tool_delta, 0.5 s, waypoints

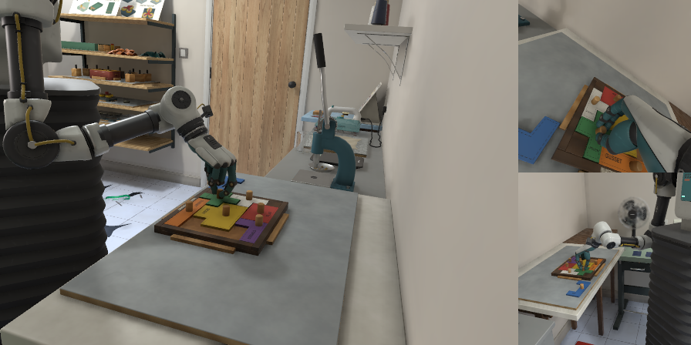R -71 311 834, 3 100 4, 92 -1 -40, 7, tips 15 35 125, 24 57 126, 6 58 125, -10 42 57, -22 42 52. Base. Camera 1204, 2 30 95, 100 -8 0

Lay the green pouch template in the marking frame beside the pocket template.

R500500504500500500497t500500500i500499499m500500499r500500500l500499500 B499500501
